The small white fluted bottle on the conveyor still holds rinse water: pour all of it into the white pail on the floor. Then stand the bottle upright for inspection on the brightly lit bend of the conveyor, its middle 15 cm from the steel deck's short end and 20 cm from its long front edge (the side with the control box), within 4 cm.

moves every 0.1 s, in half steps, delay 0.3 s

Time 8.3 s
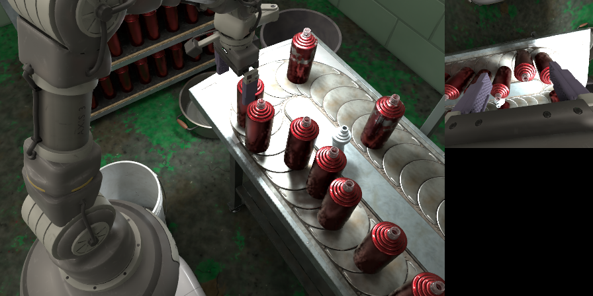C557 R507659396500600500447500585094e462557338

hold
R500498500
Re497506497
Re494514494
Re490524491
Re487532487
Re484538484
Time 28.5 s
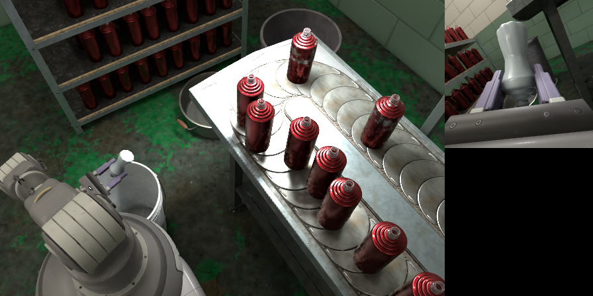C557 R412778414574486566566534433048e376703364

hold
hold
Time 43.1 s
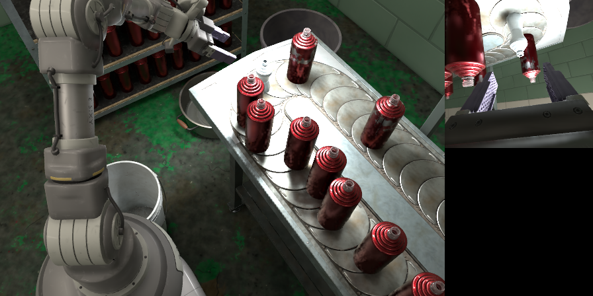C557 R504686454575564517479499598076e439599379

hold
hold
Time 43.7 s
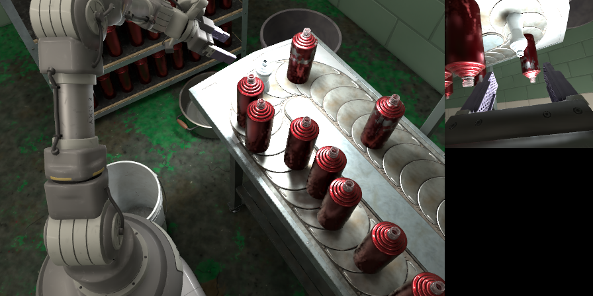C557 R504686454575564517479499598076e439599379

hold
hold
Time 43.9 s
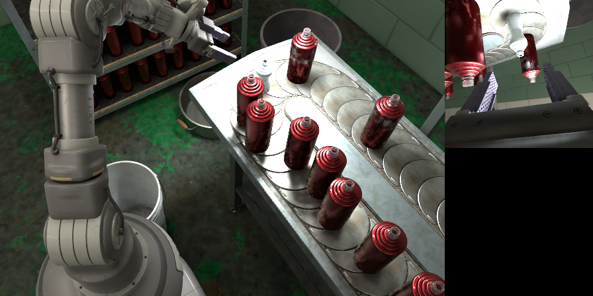C557 R504686454575564517479499598076e439599379

hold
hold
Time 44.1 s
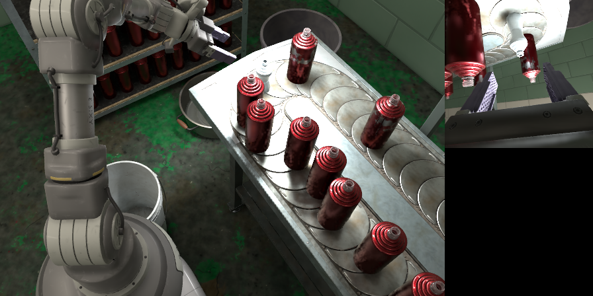C557 R504686454575564517479499598076e439599379

hold
hold
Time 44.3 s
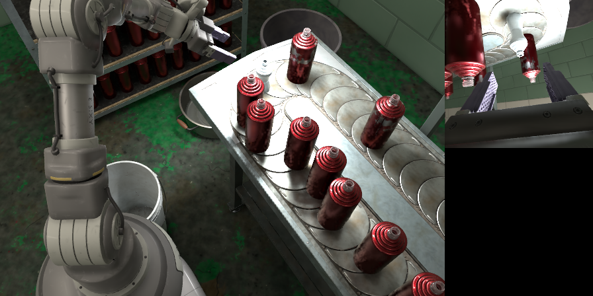C557 R504686454575564517479499598076e439599379

hold
hold
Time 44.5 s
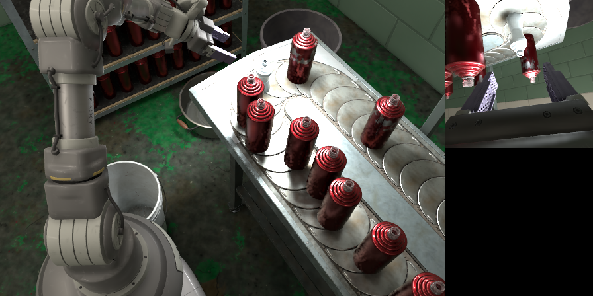C557 R504686454575564517479499598076e439599379

hold
hold
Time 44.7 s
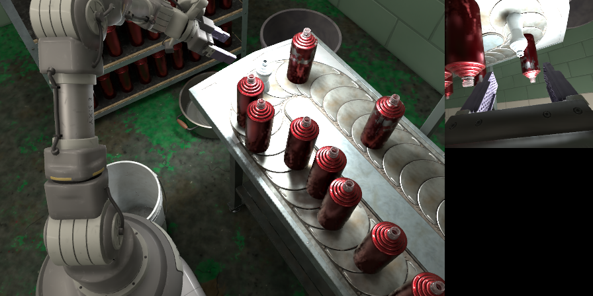C557 R504686454575564517479499598076e439599379

hold
hold
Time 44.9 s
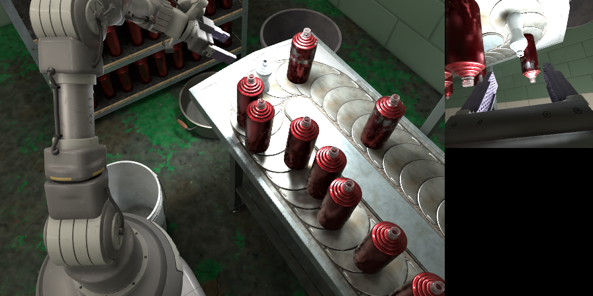C557 R504686454575564517479499598076e439599379

hold
hold
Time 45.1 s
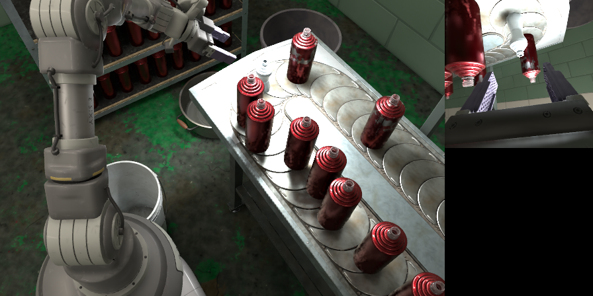C557 R504686454575564517479499598076e439599379

hold
hold
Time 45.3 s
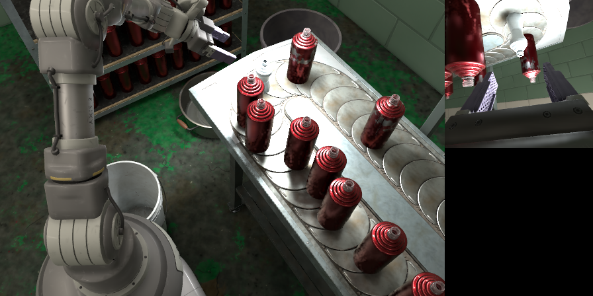C557 R504686454575564517479499598076e439599379

hold
